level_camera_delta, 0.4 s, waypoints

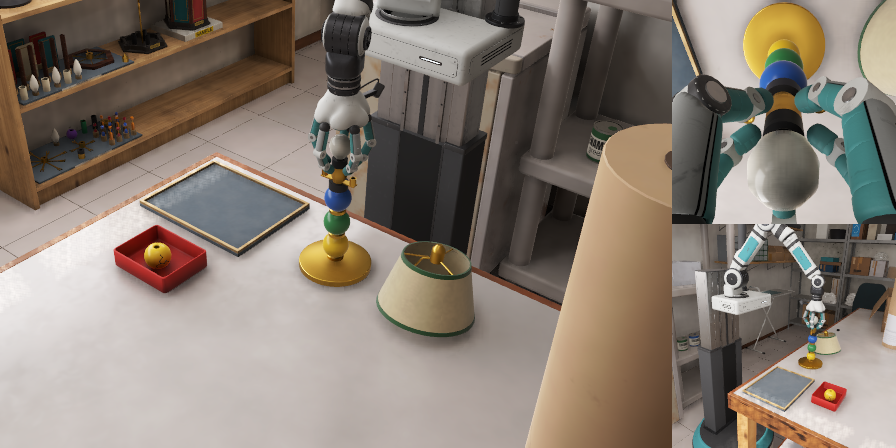R 37 758 1310, 0 100 0, -13 0 -99, 38, tips 0 -27 146, 26 -8 146, 16 22 146, -16 22 146, -26 -8 146. Base. Camera 1005, 2 57 82, 100 -4 0

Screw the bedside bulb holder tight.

R500500500500404500501t500499500i500500500m500500500r500500500l500500499 B500500500
